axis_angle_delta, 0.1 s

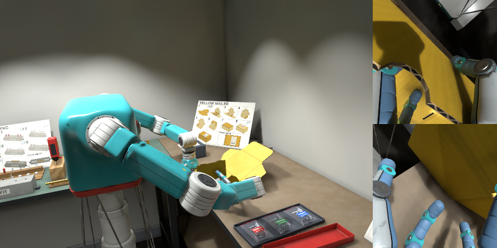R 444 -152 854, -17 83 -53, 98 21 1, 126, tips 0 -73 123, 99 0 105, 0 67 125, 7 0 111. L 371 65 835, 1 0 -100, -100 -3 -1, 60, tips 0 37 123, 38 0 123, 0 -37 123, -37 0 123. Base. Camera 27 -1158 1461, 26 93 -26, 95 -29 -8

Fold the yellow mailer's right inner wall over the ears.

right position: 3.0 2.5 -0.6; rotation: 0.34 0.16 0.93 4.3; gripper: 12.6; thumb: 0.0 0.1 0.0; index: 0.1 0.0 -0.1; middle: 0.0 0.0 0.0; ring: 0.0 0.0 0.0
left position: 0.1 0.3 -1.3; rotation: 0.40 0.91 0.08 0.7; gripper: 4.5; thumb: 0.0 -1.1 -0.3; index: 0.4 0.0 0.2; middle: 0.0 0.0 0.0; ring: -0.8 0.0 0.2
base: 0.0 0.0 0.0
